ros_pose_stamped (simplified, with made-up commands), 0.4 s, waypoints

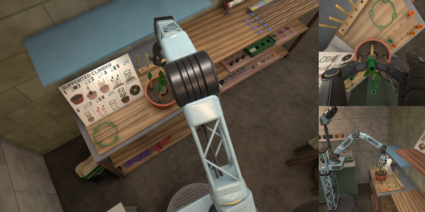R 831 -118 1122, 0 1 -100, -69 -72 -1, 19, tips 0 -24 158, 30 99 175, 0 19 161, -30 99 174. Base. Camera 209 182 2051, 40 -16 -90, -44 -90 -3
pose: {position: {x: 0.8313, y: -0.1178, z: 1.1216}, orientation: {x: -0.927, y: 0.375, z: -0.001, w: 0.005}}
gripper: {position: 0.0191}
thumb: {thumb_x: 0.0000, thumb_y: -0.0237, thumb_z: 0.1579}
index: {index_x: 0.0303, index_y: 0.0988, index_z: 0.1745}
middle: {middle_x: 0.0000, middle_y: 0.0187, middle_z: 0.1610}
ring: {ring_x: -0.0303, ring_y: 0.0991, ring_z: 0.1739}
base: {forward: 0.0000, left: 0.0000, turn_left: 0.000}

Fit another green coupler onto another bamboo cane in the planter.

pose: {position: {x: 0.8343, y: -0.1204, z: 1.1204}, orientation: {x: -0.927, y: 0.375, z: 0.013, w: -0.015}}
gripper: {position: 0.0043}
thumb: {thumb_x: 0.0000, thumb_y: -0.0098, thumb_z: 0.1508}
index: {index_x: 0.0303, index_y: 0.0945, index_z: 0.1762}
middle: {middle_x: 0.0000, middle_y: -0.0053, middle_z: 0.1454}
ring: {ring_x: -0.0303, ring_y: 0.0946, ring_z: 0.1766}
base: {forward: -0.0002, left: 0.0000, turn_left: 0.000}
